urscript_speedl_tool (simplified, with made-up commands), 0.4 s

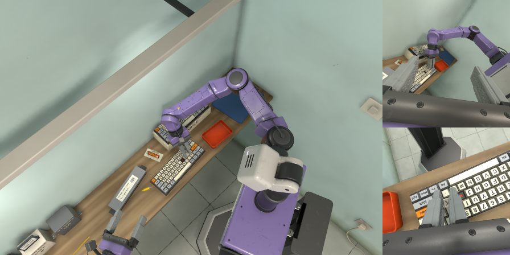R -56 1299 515, 32 83 -46, -82 0 -58, 15. L -227 991 166, 34 14 93, 88 -41 -26, 94. Base. Camera 1376, -2 89 45, 100 3 0

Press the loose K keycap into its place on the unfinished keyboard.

right: speedl(in_tool([-0.007, 0.050, 0.032, 0.26, 0.00, -0.37]), a=5)
right: rq_move(220)
left: speedl(in_tool([0.000, 0.000, 0.000, 0.00, 0.00, 0.00]), a=5)
left: rq_move(0)
set_base([0.000, 0.000, 0.000])
